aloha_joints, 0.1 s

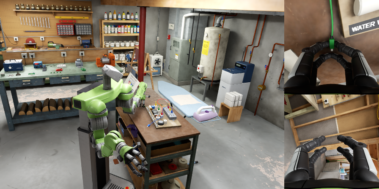R joints 41 -7 96 54 38 -72 22, 579 -535 393, 90 -42 -11, 0 -24 97, 30, tips 18 -23 147, 18 23 147, -18 23 147, -18 -23 147. L joints 99 42 34 35 124 143 135, -14 773 16, 0 0 -100, 35 -94 0, 6, tips 19 11 146, 18 -11 146, -18 -6 143, -18 4 143. Torso joints 584. Base. Camera 871 -1230 1091, -37 84 -39, 91 42 4
[1.735, 0.726, 0.587, 0.612, 2.166, 2.492, 2.354, 0.05, 0.019, 0.011, 0.146, 0.018, -0.011, 0.146, -0.018, -0.006, 0.143, -0.018, 0.004, 0.143, 0.714, -0.125, 1.680, 0.947, 0.671, -1.252, 0.376, 0.24, 0.018, -0.023, 0.147, 0.018, 0.023, 0.147, -0.018, 0.023, 0.147, -0.018, -0.023, 0.147, 0.584, 0.000, 0.000, 0.000]

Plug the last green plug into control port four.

[1.741, 0.748, 0.561, 0.613, 2.173, 2.475, 2.377, 0.00, 0.019, -0.008, 0.136, 0.018, 0.015, 0.132, -0.018, 0.014, 0.132, -0.018, -0.015, 0.132, 0.714, -0.125, 1.680, 0.947, 0.671, -1.251, 0.376, 0.24, 0.018, -0.023, 0.147, 0.018, 0.023, 0.147, -0.018, 0.023, 0.147, -0.018, -0.023, 0.147, 0.584, 0.000, 0.000, 0.000]
